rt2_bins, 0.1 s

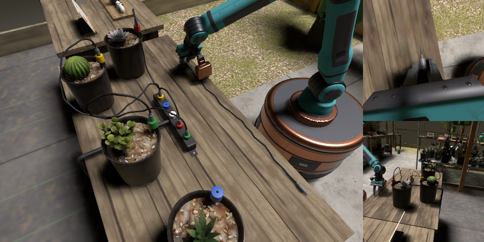R 718 -372 16, 2 -42 -91, -100 -5 0, 28. Camera 1134 459 685, -27 -57 -78, -90 44 -1

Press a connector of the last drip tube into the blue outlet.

0 128 128 128 128 128 128 190
